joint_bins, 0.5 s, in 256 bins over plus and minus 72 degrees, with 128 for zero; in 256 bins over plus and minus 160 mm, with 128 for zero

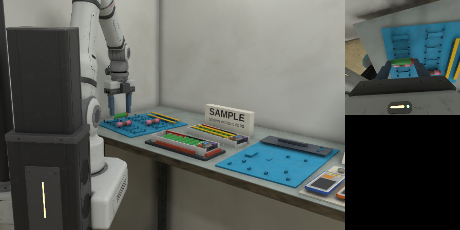R joints 5 14 123 0 43 -51, 473 -37 883, 0 0 -100, 72 -69 0, 64. Torso joints 400. Camera -1035 -352 1257, 97 7 -25, 8 -100 1

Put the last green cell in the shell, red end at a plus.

158 114 145 128 125 91 93 128
